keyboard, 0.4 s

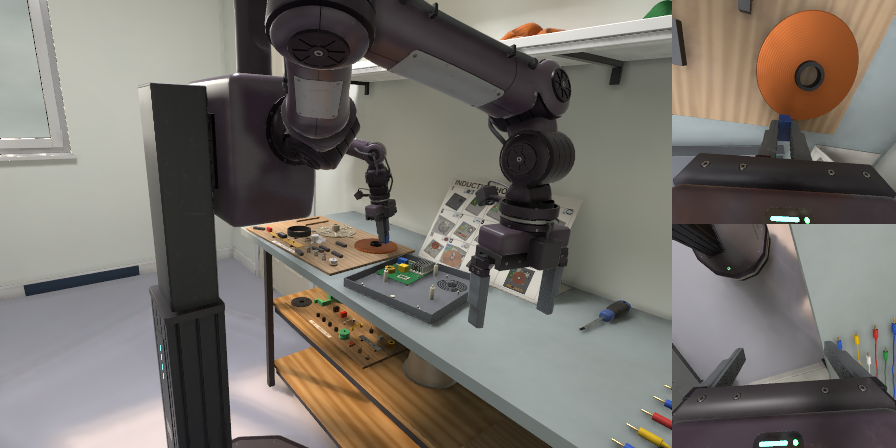R 249 253 483, 0 100 0, 94 0 34, 110. L 173 397 1262, 16 99 1, 70 -12 71, 15. Base. Camera 466, 1 27 96, 100 -2 0

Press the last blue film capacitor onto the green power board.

L> d9 f1 s7 x15
